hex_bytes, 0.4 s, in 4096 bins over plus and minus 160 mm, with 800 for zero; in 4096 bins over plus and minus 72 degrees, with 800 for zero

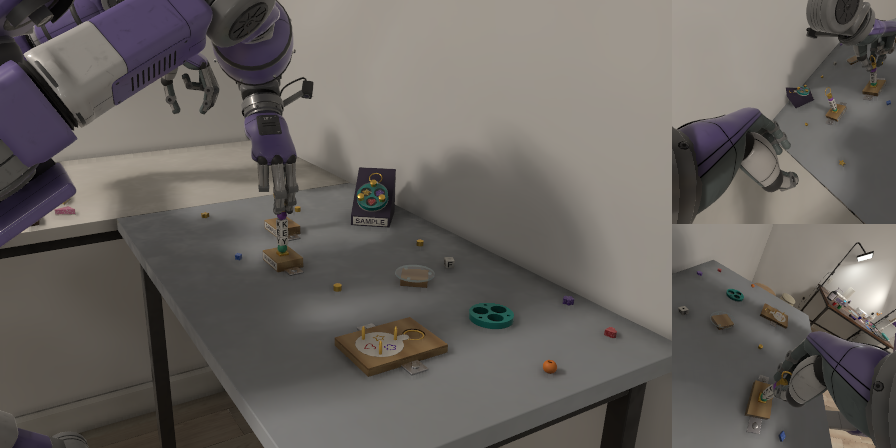R -84 314 969, 1 100 0, 24 0 -97, 5, tips 15 37 124, 24 56 125, 6 58 125, -10 43 55. L -279 213 1260, 0 100 0, -100 0 -9, 36, tips 15 -21 125, 24 -72 125, 6 -72 125, -10 -40 66. Base. Camera 1214, 0 34 94, 100 0 0

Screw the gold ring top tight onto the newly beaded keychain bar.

7F57FD8028047FA357E377EC79381F8118588127FF86681B8008008008008008008008008009E7800800800800800800800800800800800800800800800
